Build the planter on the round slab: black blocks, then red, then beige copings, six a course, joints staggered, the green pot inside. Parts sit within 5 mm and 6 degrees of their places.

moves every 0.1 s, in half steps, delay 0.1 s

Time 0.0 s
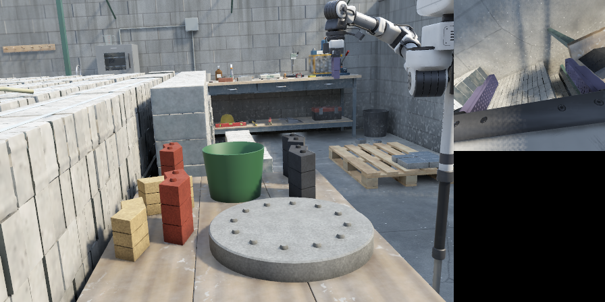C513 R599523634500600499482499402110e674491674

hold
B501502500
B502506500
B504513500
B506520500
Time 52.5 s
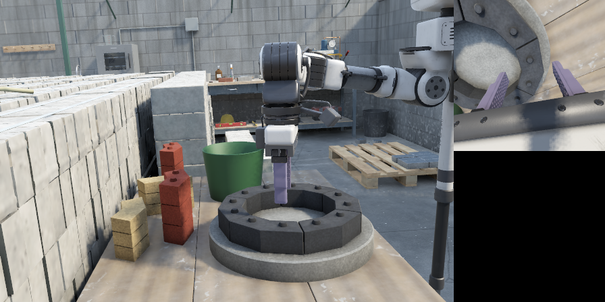C513 R522560429500600500478500403072e549510514

R500488500
R500496500
hold
hold
B501501500
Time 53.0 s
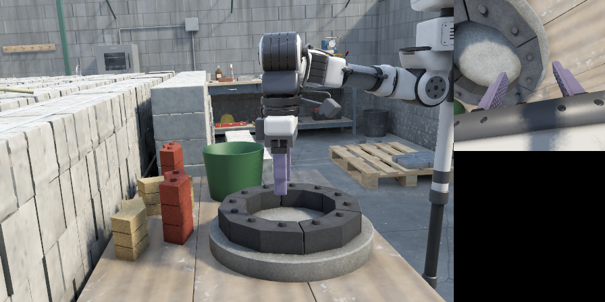C513 R522559429500600500478501403072e549509514

B506505500
B516514500
B527523500
B535531500
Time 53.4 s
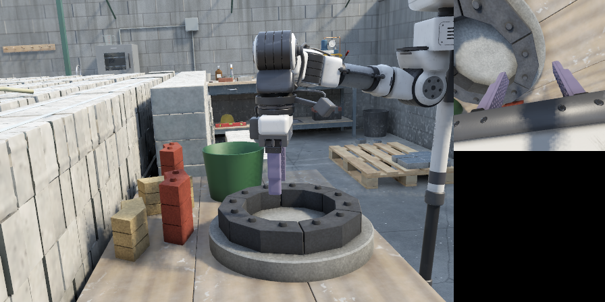C513 R515559425500600500478500403072e543509510

B540534500
B539534500
B535530500
B526523500
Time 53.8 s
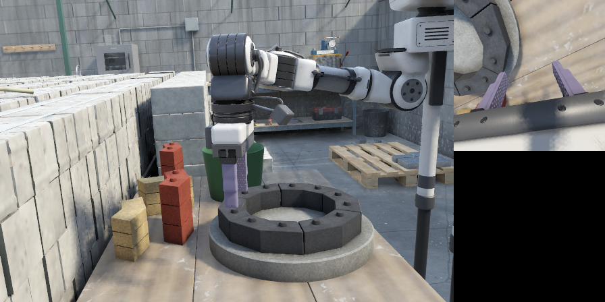C513 R495560413501600501478501403072e524509499

B515513500
hold
hold
hold
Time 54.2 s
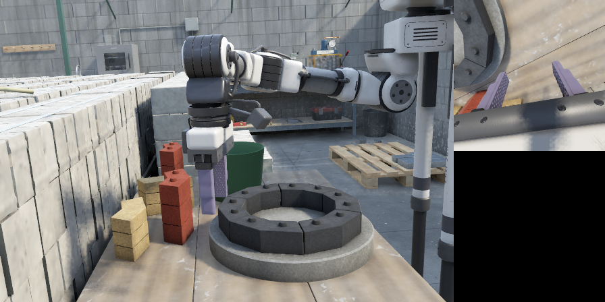C513 R492559412500600501478501403072e520509496

hold
hold
hold
hold
R496500511500508500500
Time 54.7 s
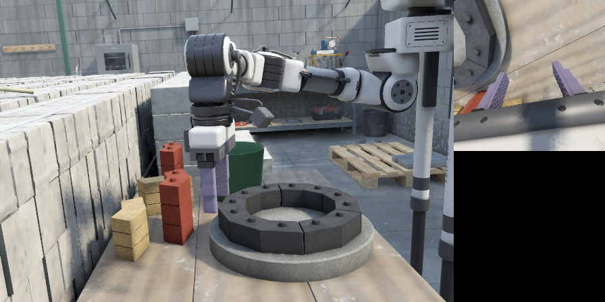C513 R493560412500600500478501403072e520509497

R489500524500520500500
R478500549500538500500
R465500572500556500500
R457500593500572500500
